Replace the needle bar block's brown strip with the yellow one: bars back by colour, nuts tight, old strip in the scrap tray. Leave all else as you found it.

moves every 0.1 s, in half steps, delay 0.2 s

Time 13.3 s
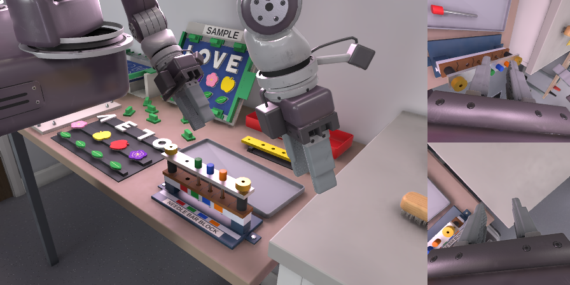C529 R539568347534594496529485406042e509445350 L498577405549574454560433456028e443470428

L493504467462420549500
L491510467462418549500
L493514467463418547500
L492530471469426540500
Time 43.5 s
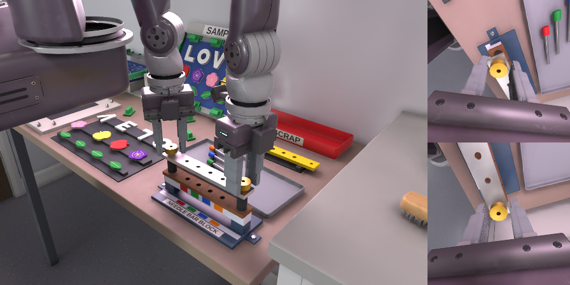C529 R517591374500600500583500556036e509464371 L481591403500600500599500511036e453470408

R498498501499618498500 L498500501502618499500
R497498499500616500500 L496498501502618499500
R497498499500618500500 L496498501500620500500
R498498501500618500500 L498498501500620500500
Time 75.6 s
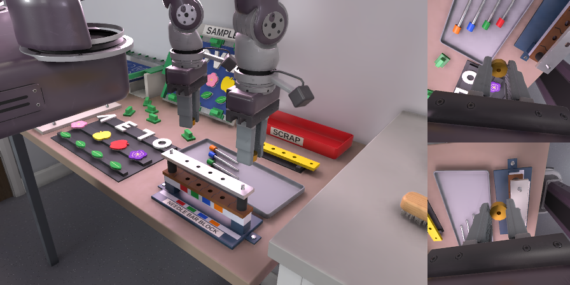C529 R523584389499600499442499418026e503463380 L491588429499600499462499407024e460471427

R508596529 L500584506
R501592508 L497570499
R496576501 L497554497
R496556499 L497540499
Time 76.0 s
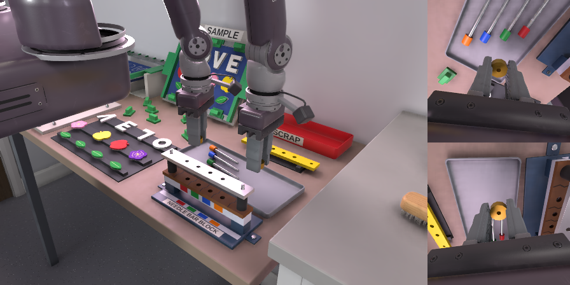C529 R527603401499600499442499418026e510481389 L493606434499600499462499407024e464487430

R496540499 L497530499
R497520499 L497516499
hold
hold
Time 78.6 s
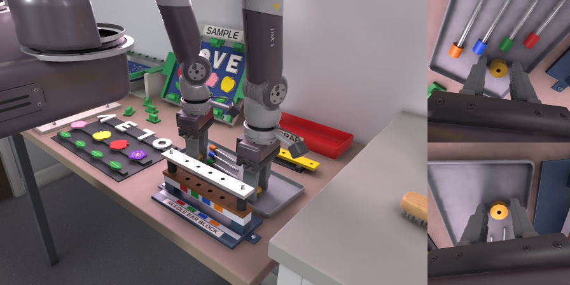C529 R527614401500600500442500418038e511489390 L493615433500600500462500407038e465494429

R497414499 L497398497
R506402494e474420473 L500384483500504500500e488446496
R518404485500502500500 L501388461501508502506
R538416470500506500500 L505418424500514500500
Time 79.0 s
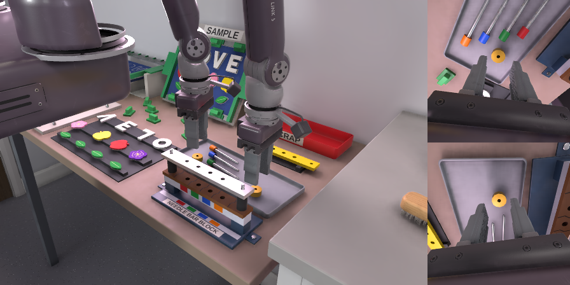C529 R527599400500600500442500418038e507473386 L493597433500600500462500408038e460475428

R557432457498506501503e502472476 L511456392500522500511e502466432
R571448448498508501500 L514486377501526502500
R578458445500508500500 L515502372499526503504
R569466449500508500500 L513510377498526501500
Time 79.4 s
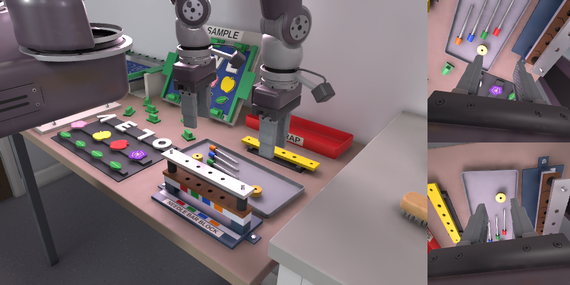C529 R534584395500600500440500420041e506465379 L494582418501600500453501412049e457466418

R560466454497508499500 L510512389497524499500
R543474466 L504524425497516499500
R531482479499502498500 L501530461497508499500
R514492491500502500500 L499522485
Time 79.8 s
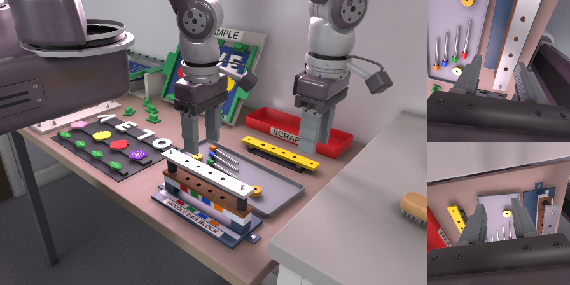C529 R551575383500600500435500424041e511462371 L498585391500600501436500423053e459471400

hold
R497498499
hold
hold
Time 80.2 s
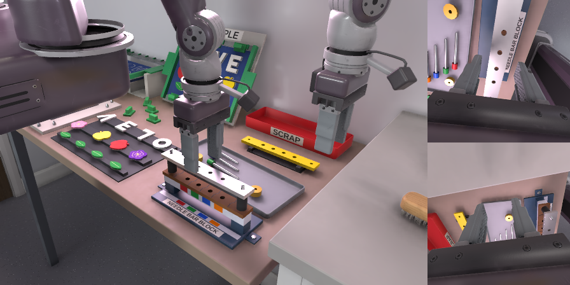C529 R554574381500600500434500424041e512462370 L498589388500600500435500424053e460474399

hold
L498510501500500500495
L498522501500500500489
L498528501
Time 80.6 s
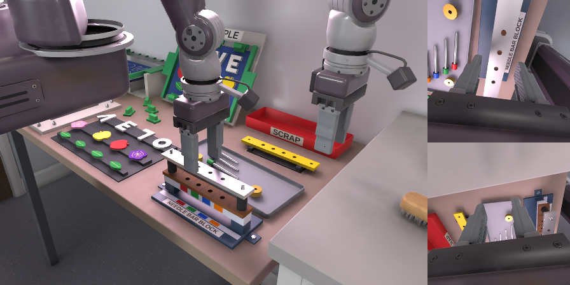C529 R554574381500600500434500424041e512462370 L498589388500600500435500424051e460475399

L498526501
L498514501
hold
hold
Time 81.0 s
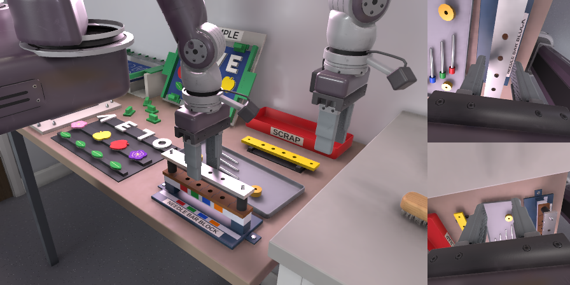C529 R554574381500600500434500424041e512462370 L498595388500600500435499424042e461479399

L497498499500502500481
hold
hold
hold
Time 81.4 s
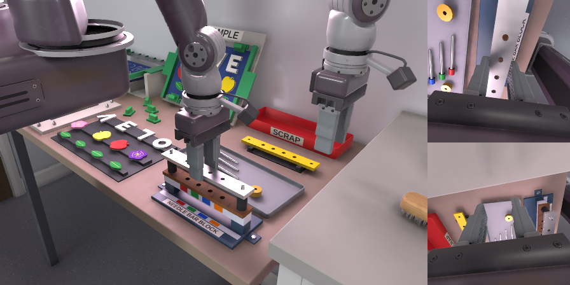C529 R554574381500600500434500424041e512462370 L499595388500600500434499425030e461479399

L496498501502500499491
hold
hold
hold
L497492499500500500500
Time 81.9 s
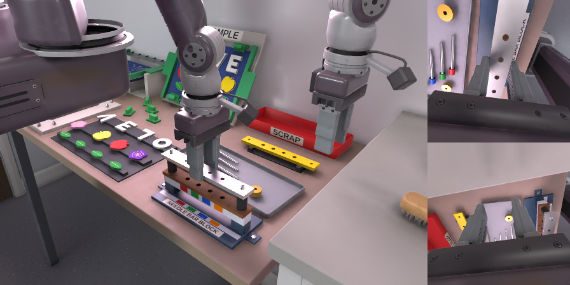C529 R554574381500600500434500424041e512462370 L498595388500600500434500425030e461479399

L497484499
L497472499
L499464504
L509460533500502500500
L521464567500504500500
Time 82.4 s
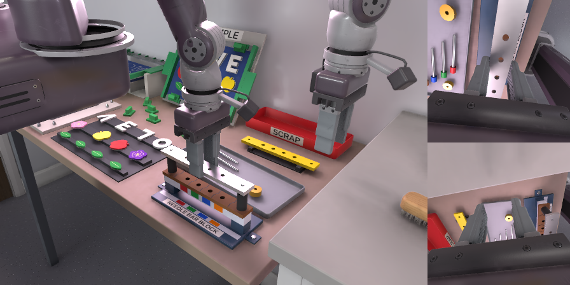C529 R554574381500600500434500424041e512462370 L498592388500600500434500425030e461476399

L534484598500508500500
L542510617500508500500
L537550600502506499500
L524584570502506499500
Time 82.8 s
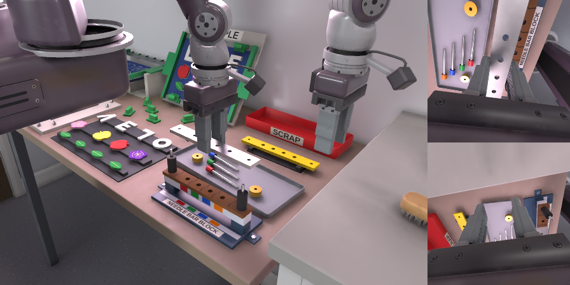C529 R554574381500600500434500424041e512462370 L503585401500600500432500427030e461472408

L510598535
L501592510
L497570499
L497548499
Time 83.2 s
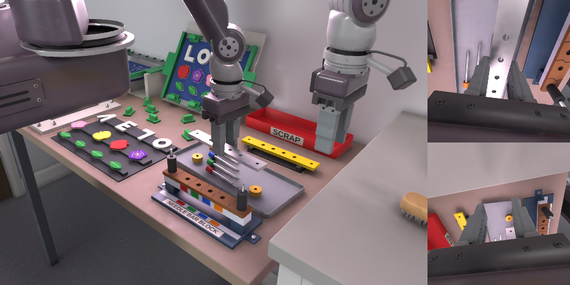C529 R554574381500600500434500424041e512462370 L509601417498600499429498430030e467488418

L497522499501500497500
L497506499
hold
hold
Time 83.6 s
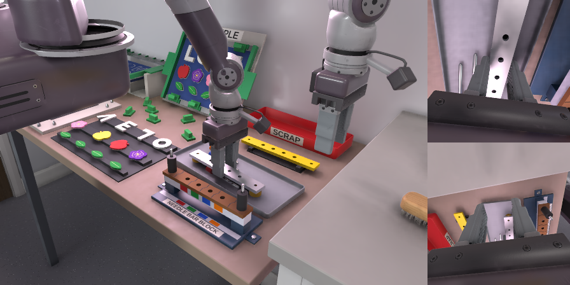C529 R554574381500600500434500424041e512462370 L509612417500600500429500430030e468499418

L497500499500500500510
hold
hold
hold
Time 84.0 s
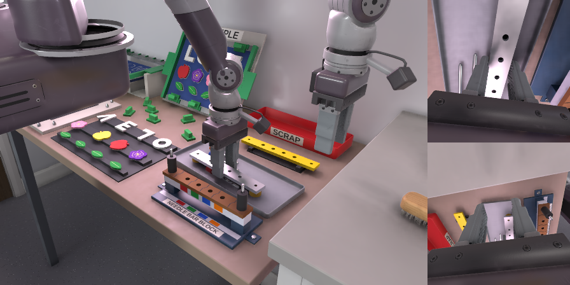C529 R554574381500600500434500424041e512462370 L509613417500600500429500430040e468499417

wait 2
R487500498 L497484499
R473504496 L498464501
R455508492 L498438501
R437512488 L493418498
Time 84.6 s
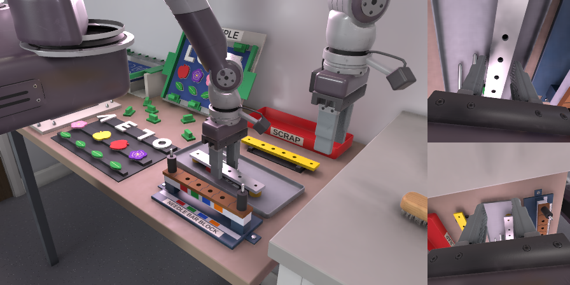C529 R553574381500600500434500424041e512462370 L509612416500600500429500430040e468498417

R421518485 L480402492
R409522483 L463396483500498500500
R402524481 L429422467500494500500
R404524480 L401456454499492503500
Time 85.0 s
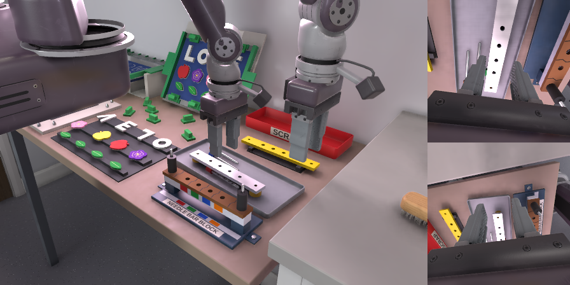C529 R539578378500600500434500424041e505459369 L507592415501600500429501430040e463476416

R418522484 L394484450499492503500
R435524489 L403500453501492502500
R462524494 L435516470501494502500
R480524496 L465526485
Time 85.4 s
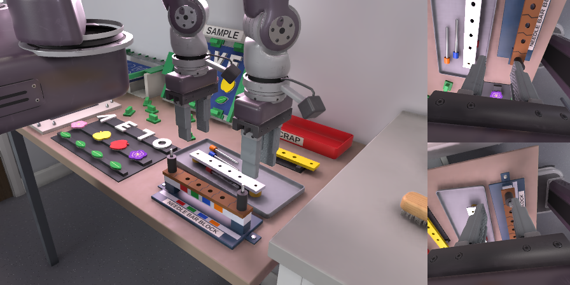C529 R520583374500600500434500425041e501460368 L488584406501600500433501426040e455464409

R494514500 L485520494
hold
hold
hold
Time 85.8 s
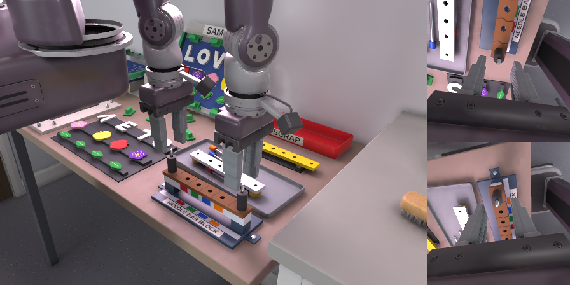C529 R517588373500600500434500425041e502462369 L481588403500600501434501425040e455466407

R498518501500500500495 L496518501500500500495
R500538500500500500491 L498538501500500500491
R503544501 L498548501
R501540502 L500542500
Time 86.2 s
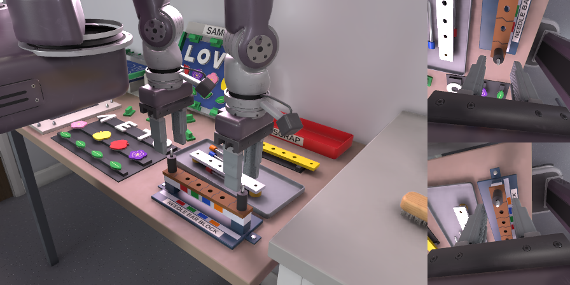C529 R517589374500600500434500425036e502464369 L481590403500600500434500425035e456467407

R496524501 L498524501
L496506501
hold
R497498499 L497498499
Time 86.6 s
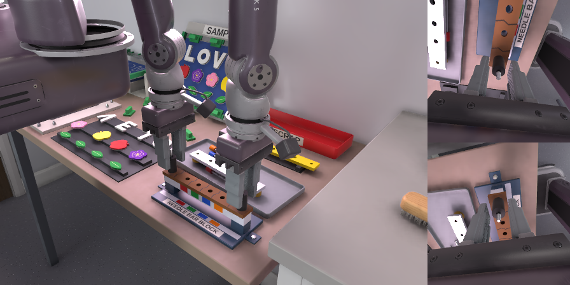C529 R517598374499600500434500424032e506472370 L481598403500600500434500425031e459475407

R497498499499500498481 L499498498500500500481
R498498501
L498498501
R497498499500500500500
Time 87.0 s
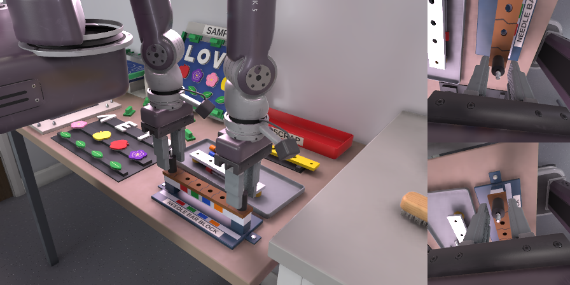C529 R517598374500600500434500425027e506472370 L481598403500600500434500425020e459475407

hold
R498498501500500500493 L498498501500500500493
R498494501500500500504 L498494501500500500504
R498484501 L497484499
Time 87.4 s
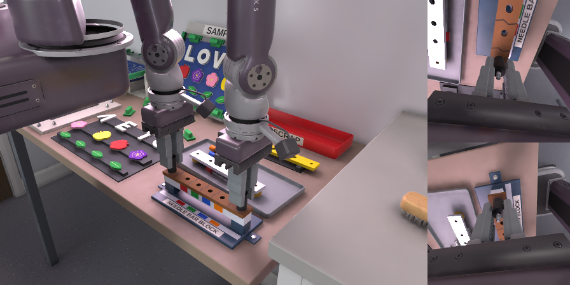C529 R517598374500600500434500424018e506472370 L481598403500600500434500425018e459475407

R498474501 L496474499
R498458501 L496460499
R497446499 L498446501
R497442499 L498442501
